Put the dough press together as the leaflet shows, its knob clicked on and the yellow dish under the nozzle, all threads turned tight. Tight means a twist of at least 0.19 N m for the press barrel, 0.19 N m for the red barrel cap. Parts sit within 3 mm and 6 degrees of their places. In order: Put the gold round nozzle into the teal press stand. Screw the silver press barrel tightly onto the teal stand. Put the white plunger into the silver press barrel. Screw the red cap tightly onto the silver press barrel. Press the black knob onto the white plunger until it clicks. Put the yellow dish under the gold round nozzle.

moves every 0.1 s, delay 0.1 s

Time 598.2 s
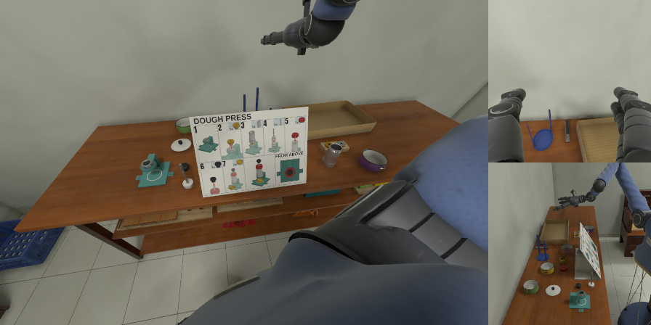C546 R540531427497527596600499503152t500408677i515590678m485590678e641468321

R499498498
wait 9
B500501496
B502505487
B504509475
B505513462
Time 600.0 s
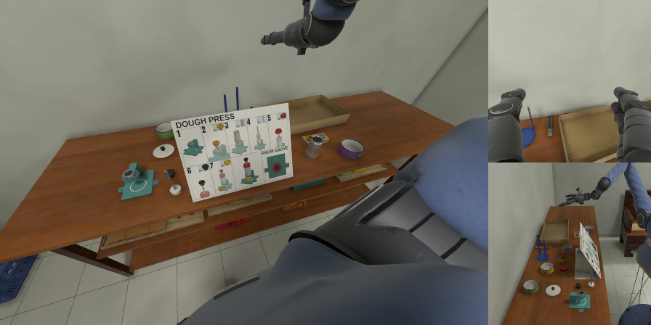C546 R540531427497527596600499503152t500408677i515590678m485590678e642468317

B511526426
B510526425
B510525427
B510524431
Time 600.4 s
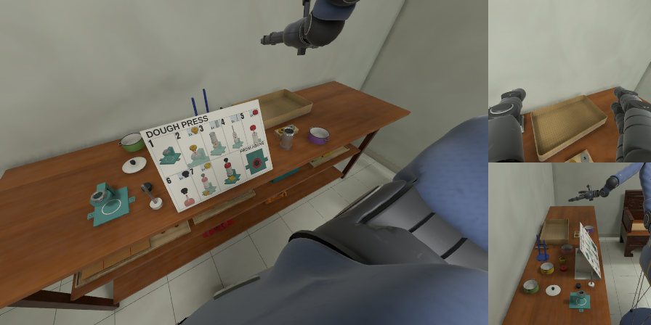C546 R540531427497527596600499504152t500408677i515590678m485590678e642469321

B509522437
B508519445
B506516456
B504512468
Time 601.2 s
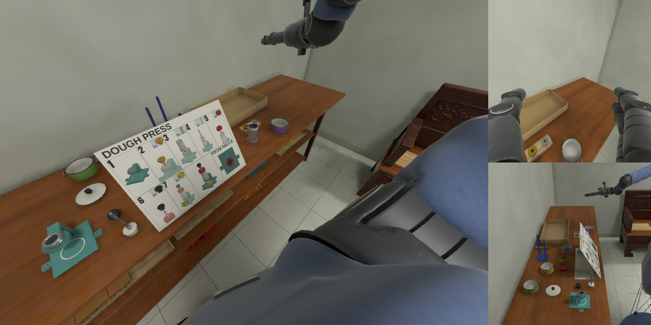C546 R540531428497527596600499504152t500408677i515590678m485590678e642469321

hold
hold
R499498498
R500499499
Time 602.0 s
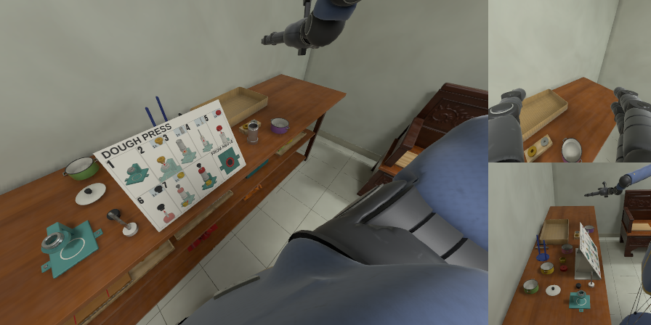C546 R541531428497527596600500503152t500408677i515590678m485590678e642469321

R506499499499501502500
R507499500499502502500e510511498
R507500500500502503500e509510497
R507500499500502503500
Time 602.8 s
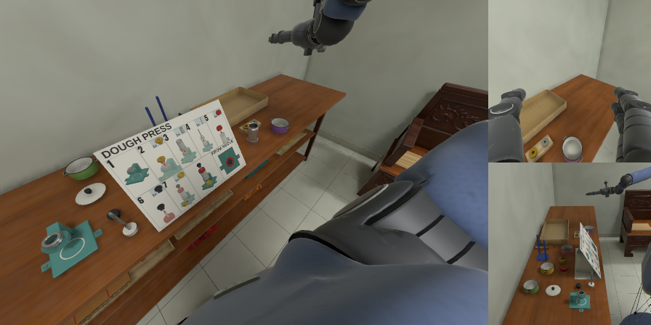C546 R548533429500529596600509498152t500408677i515590678m485590678e649476318

R511502500499503505500e513516497
R512504500498503505500e514519497
R512504500498503505500e514520497
R513504500499503506500e514521497
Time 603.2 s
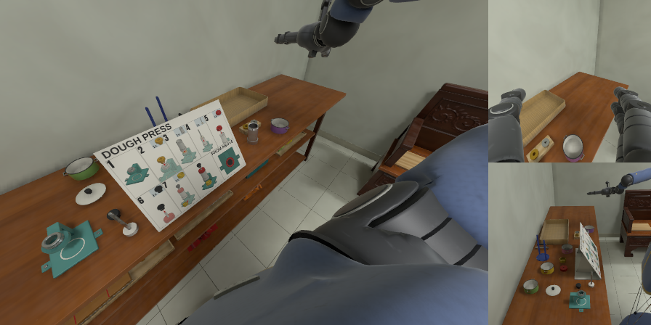C546 R553535429501531595599516493152t500408677i515590678m485590678e652479317

R512505500499504506500
R512506500498504507500
R512507501498503507500
R512507501498503507500
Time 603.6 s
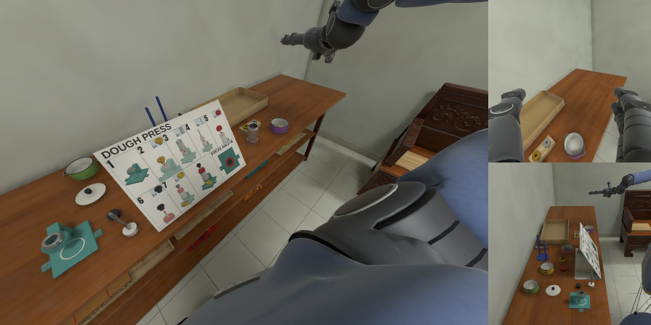C546 R560538430503534594596526487152t500408677i515590678m485590678e658488315

R511508500497503507500
R510509500497503507500
R509510500498504508500
R508510501498504508500e512524500
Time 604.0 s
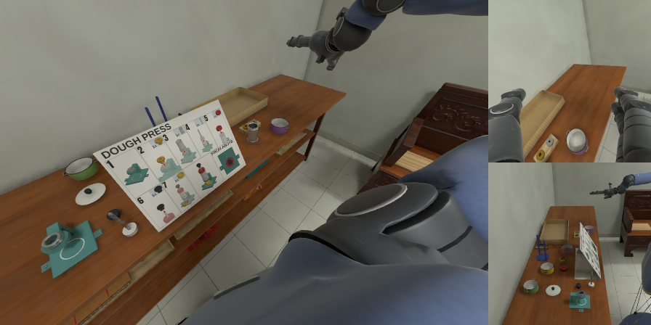C546 R565543431503538592591536482152t500408677i515590678m485590678e663495314

R507510501497503508500e512527500
R507512501497503508500e512527500
R506512500497503508500e510525500
R503513500497503508500e509525502
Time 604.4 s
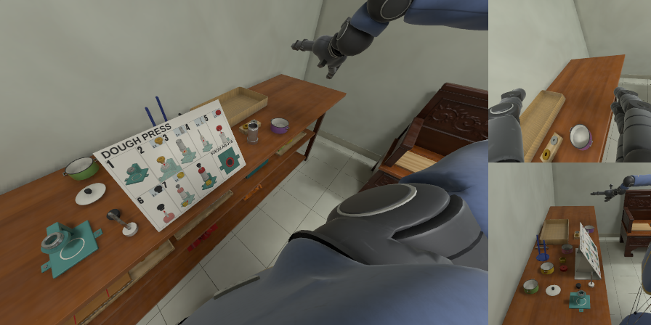C546 R568549432502542591585547476152t500408677i515590678m485590678e667505314

R501513501497502508500e508526502
R500514502497502509500e508526501
R499514501497502509500e506524502
R497513501496502509500e504522504
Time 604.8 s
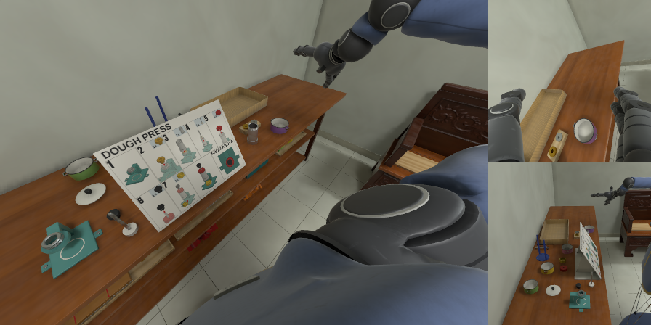C546 R569556433499547588577556471152t500408677i515590678m485590678e670516316

R495513502496502508500e504522505
R493514502496502508500e504522505
R491513502497501509500e502522505
R490512501497501509500e502520504
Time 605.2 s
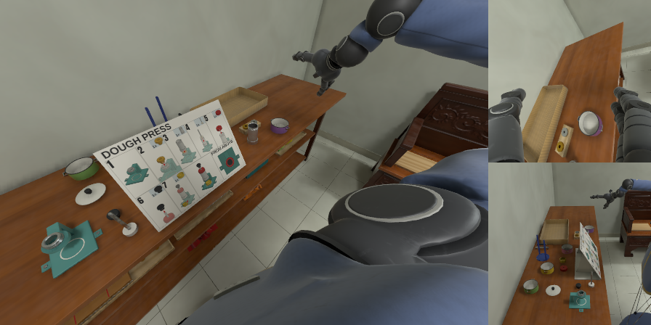C546 R567562435496551586570563466152t500408677i515590678m485590678e670524319

R488512501496501508500e501518506
R487512502496501508500e499517508
R485512502496501508500e499517508
R484511502496500507500e499515507
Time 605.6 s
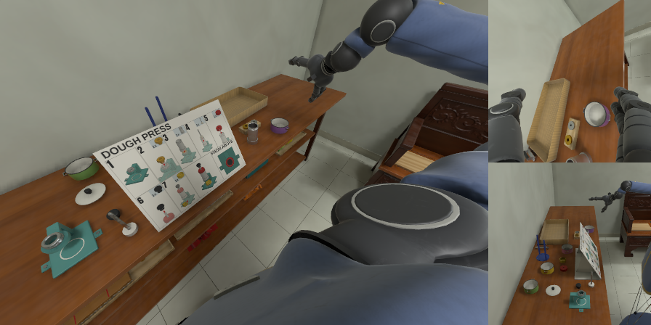C546 R562569436489555583559571461152t500408677i515590678m485590678e670536326

R482510501496500507500e498513508
R481509501496500507500e498514508
R480508501496500507500e496513510
R480507501496500507500e496510509
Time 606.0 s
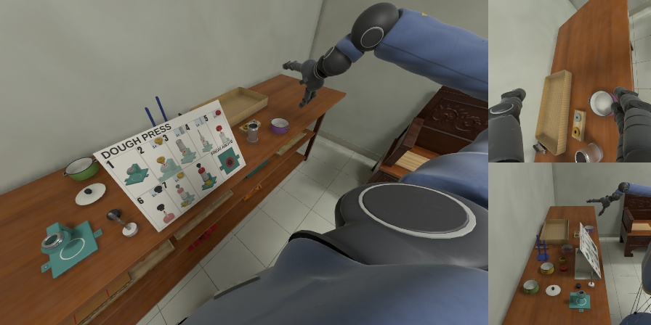C546 R554575437483559579551574456152t500408677i515590678m485590678e667543332

R479507501497499507500e496509509
R478505501497499506500e495509510
R477504500496499506500e494508512
R476504500496499506500e493507512
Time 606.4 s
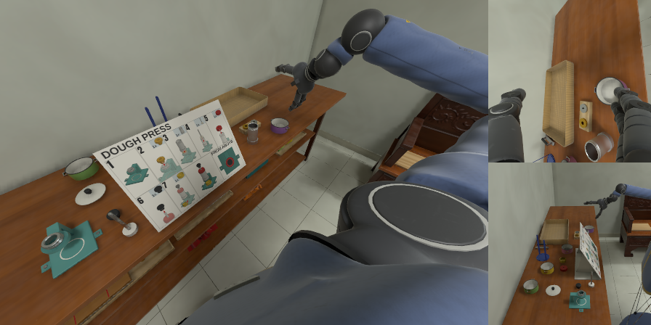C546 R545578438476561576544576452152t500408677i515590678m485590678e663547339

R476503500497499505500
R477502499497499505500
R477500499497499505500
R477500499497499504500
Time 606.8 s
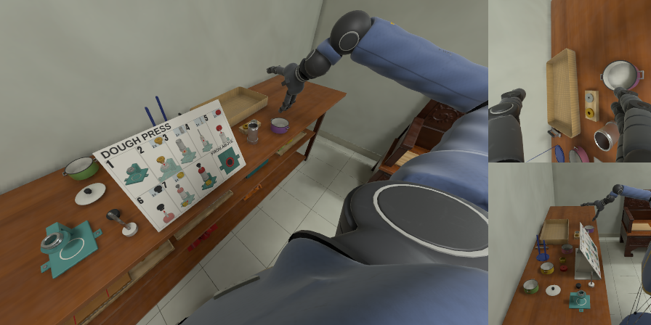C546 R534580438470563572538577449152t500408677i515590678m485590678e659550346

R477500499497499503500
R477498499497498503500
R477497498498498504500
R478497498498499503500
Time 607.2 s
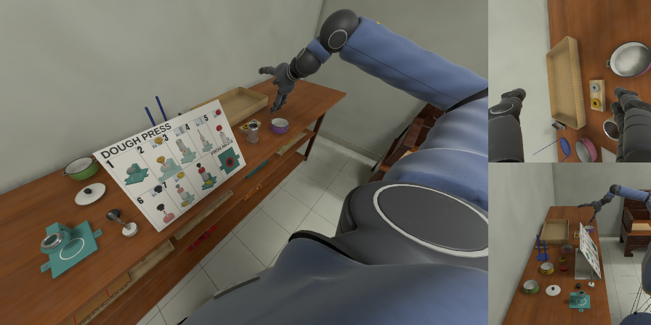C546 R526581439466564569535576446152t500408677i515590678m485590678e654552351

R480497498498499503500
R479496498498499503500
R481495497498499502500
R481495497498499502500e492486508
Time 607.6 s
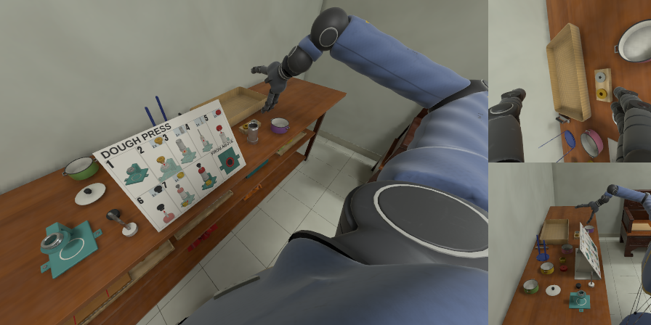C546 R515580438462565566532576444152t500408677i515590678m485590678e647555360

R482495498498499501500
R481494497498499502500
R481495497498500502500
R485495498498500501500
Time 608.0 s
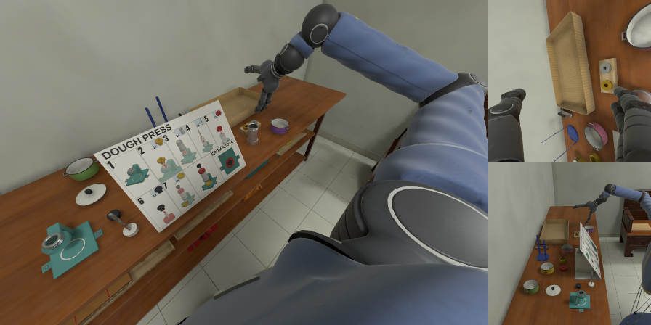C546 R508579438459566563531575442152t500408677i515590678m485590678e642552364

R486495498
R487494497499499501500
R487494497
R489494498499500500500
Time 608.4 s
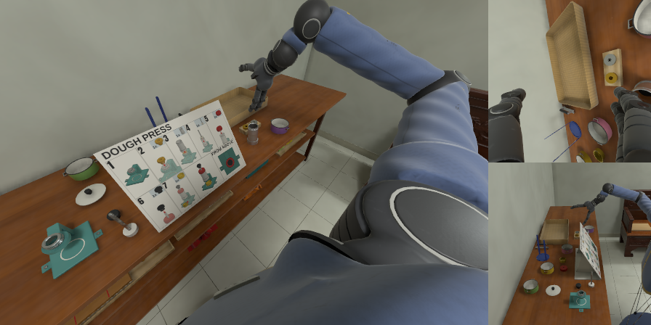C546 R502577437458567562531574440152t500408677i515590678m485590678e637552369

R489494498499500500500
R490494497
R491494497
R492494498499500500500
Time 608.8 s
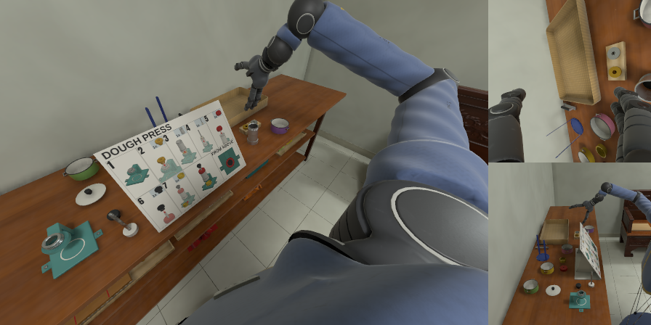C546 R498576437458567561531574440152t500408677i515590678m485590678e633551372

R493495498e503475495
R493495498e513441484
R494493498e512446485
R494493498499501501500e508455488
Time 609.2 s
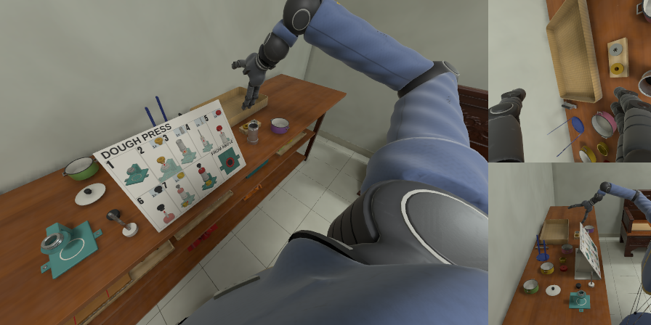C546 R495574436458568560531573439152t500408677i515590678m485590678e632546373

R495494499e506464490
R496494499
R497494499
R497495498
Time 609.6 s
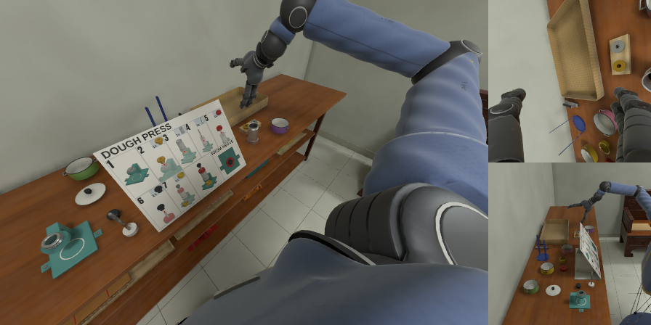C546 R493572436458568560530573438152t500408677i515590678m485590678e633533371

R498497498
R498497498
hold
hold
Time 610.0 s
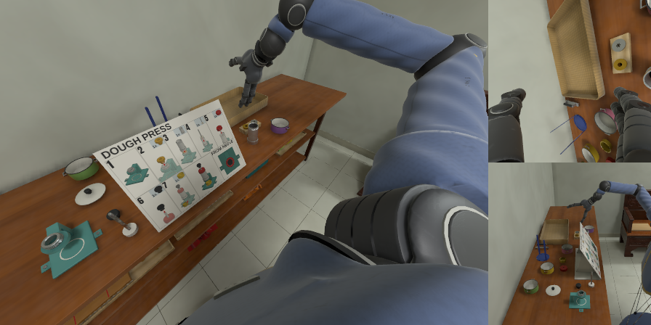C546 R492572436458568560530573438152t500408677i515590678m485590678e632532371

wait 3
R499497498
R500497497
hold
hold
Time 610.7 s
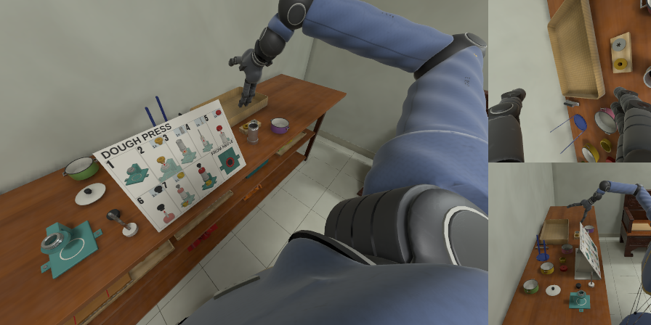C546 R492571436458568560530573438152t500408677i515590678m485590678e632532371

hold
R500502499496503500500t500506500i500494500m500494500
R501505500491507501500t500512500i500488500m500488500
R501508501488510502500t500511500i500489500m500489500
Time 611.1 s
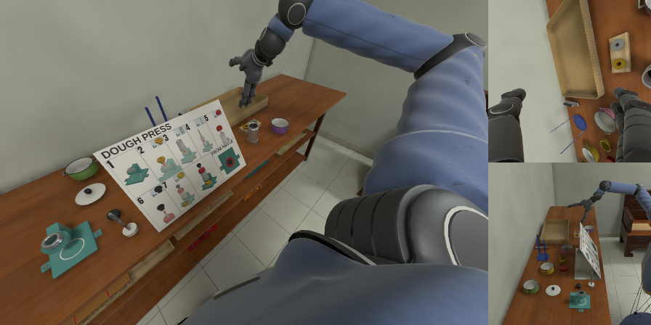C546 R492572436459570559528571436152t500409677i515589678m485589678e631532372

R502510501487512502500t500510499i500490499m500490499e489493507
R503511501487513502500t500507499i500489499m500489499e489490506
R503511501487514502500t500506500i500489500m500489500e490485504
R503512501488514502500t500506500i500488500m500488500e491481502
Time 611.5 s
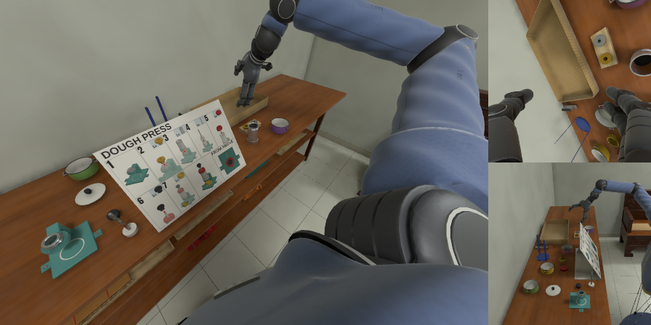C546 R494577437466579551514558420128t500423677i515574678m485574678e626528375

R503511502489514502500t500507500i500487500m500487500e490479501
R503512501489515502500t500508500i500488500m500488500e491478500
R504512501490516502500t500508500i500488500m500488500e491480500
R504512501491516502500t500508500i500488500m500488500e491488502
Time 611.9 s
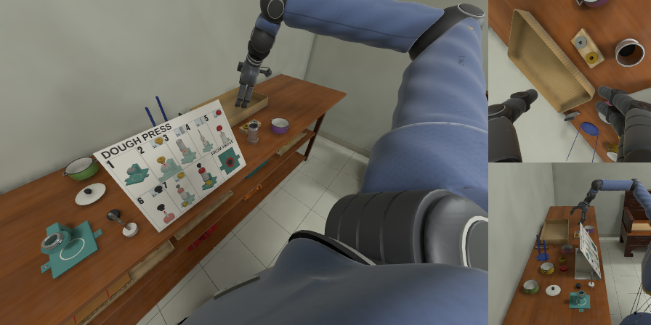C546 R496584438474587542489541409102t500433677i515557678m485557678e621516375

R503513502491516503500t500509500i500488496m500488496e492497504
R503513501491516503500t500509500i500488491m500488491e493498504
R504513501492516503500t500510500e493492502
R504513501493517503500t500510500i500495493m500495493e493493502
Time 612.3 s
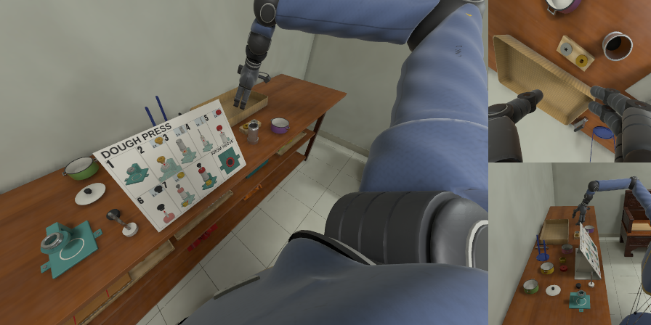C546 R498591439480591535465527410077t500443677i515542672m485542672e617512377

R503512501493517503500t500511494i500496492m500496492
R504513501493517503500t500512489i500497494m500497494
R504513502493517503500t500511488i500500499m500500499
R503513501494517503500t500505499i500498499m500498499
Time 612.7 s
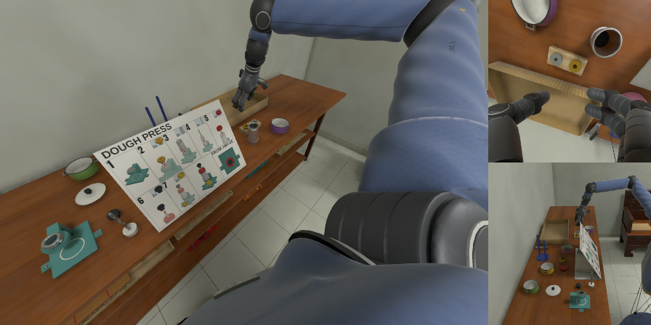C546 R500597440484594530442516420057t500457669i515537664m485537664e614513379

R503514501494517502500t500498502i500500499m500500499
R503513501493517502500t500501497
R502514500493517502500t500502497i500500499m500500499e492501505
R501513501493517501500t500504497i500497499m500497499e488492504
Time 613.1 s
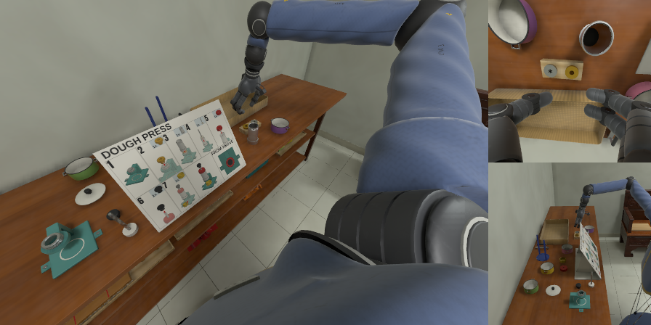C546 R501603441487596525424507435054t500459668i515536663m485536663e612515380

R501512500493517501500t500501496i500501500m500501500e487491504
R501513500493517500500i500501500m500501500e488498506
R501514500493517500500t500499497e486503508
R501513501492517499500
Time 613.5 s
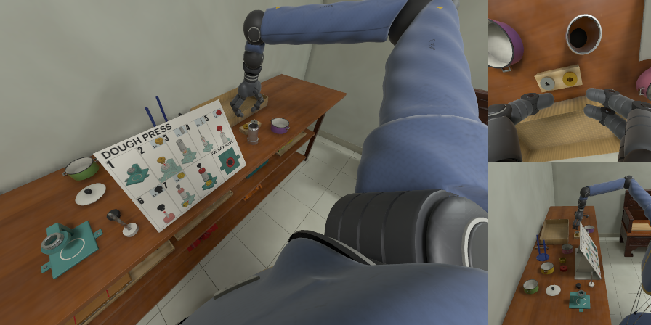C546 R502611441492598516408499460051t500463662i515536663m485536663e605512383

R500512500492516498500
R499512499492515498500
R499511500492514497500e479497508
R500507500494510497500e481492505
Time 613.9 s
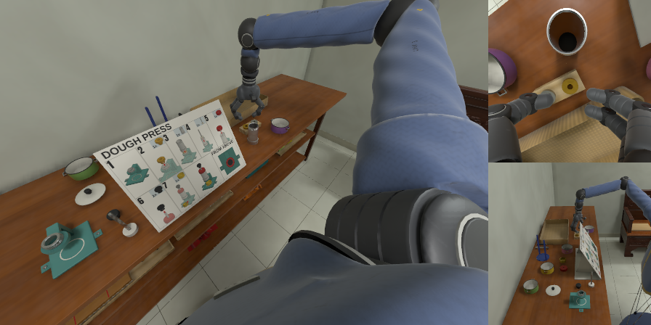C546 R502617442497600506402498481053t500462661i515537663m485537663e600513386

R499503499496506498500e487493503
hold
R500498499500501500500
hold
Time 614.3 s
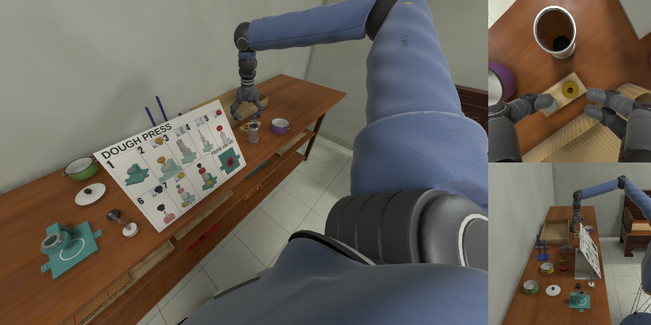C546 R503619442500600499400500492053t500462661i515537663m485537663e594510387

hold
R499507498t500504497i500496497m500496497
R499516498t500503499i500498499m500498499
R500522499t500503498i500497498m500497498
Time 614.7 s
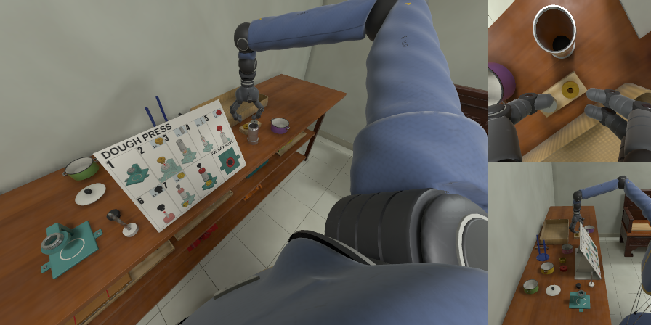C546 R502622442500600500400500492049t500463660i515535661m485535661e594512388

R500522499t500501500i500499500m500499500e498511504
R499516498t500502500i500498500m500498500e498507503
R499508498t500499501i500501500m500501500
R499502498t500501500i500499499m500499499
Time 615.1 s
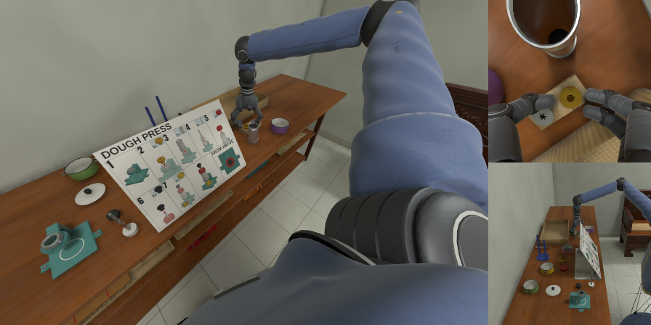C546 R502631441500600499400500492045t500466660i515533661m485533661e593514389

Rt500500499i500500499m500500499
R500498499
Rt500502499i500496500m500496500
Rt500507500i500495500m500495500
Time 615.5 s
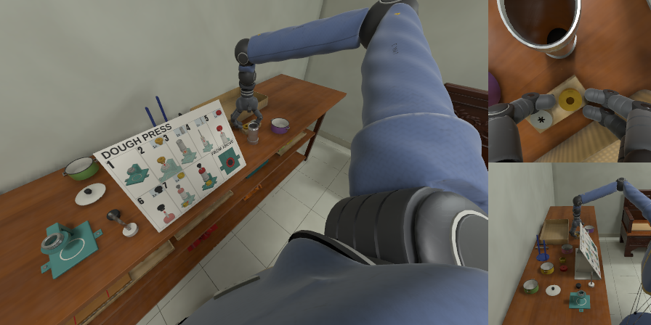C546 R502631442500600500400500492045t500466659i515533660m485533660e593515389

Ri500495500m500495500
Rt500505500i500495500m500495500
Rt500503500i500495500m500495500
Ri500495500m500495500
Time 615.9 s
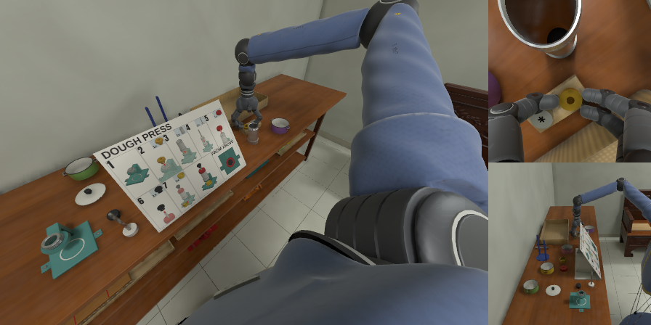C546 R502631442500600500400500492032t500472659i515527660m485527660e593515389

Rt500502500i500495500m500495500
Rt500498500i500499500m500499500
Rt500500498i500499499m500499499
Rt500503497i500498498m500498498
Rt500505497i500497498m500497498
Rt500504499
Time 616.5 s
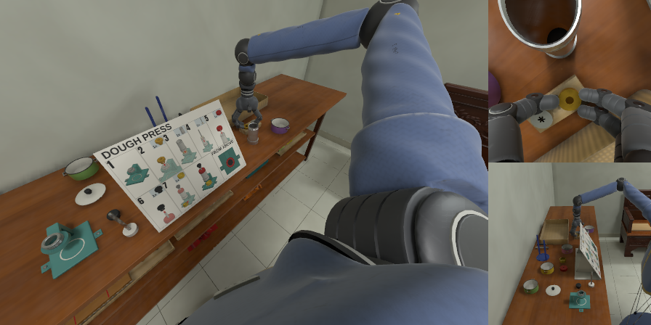C546 R502631442500600500400500492029t500472658i515524660m485524660e593515389

Rt500505499i500496499m500496499
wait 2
R500494499i500495498m500495498
R500490499
R499488499
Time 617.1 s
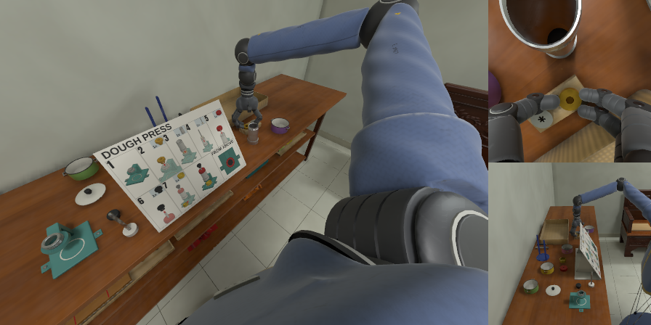C546 R502630442500600500400500492029t500473659i515524660m485524660e593514389

R500488498
R500487498501500500500
R500485498502499500500
R499475498506497501500
